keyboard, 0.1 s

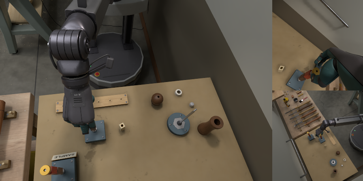R -83 517 156, 0 100 0, 14 0 -99, 33, tips 15 22 122, 24 70 123, 6 70 123, -9 31 78, -18 32 68. Base. Camera 1616, 10 89 44, 99 -11 0

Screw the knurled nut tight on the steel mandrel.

> d8 w10 x3
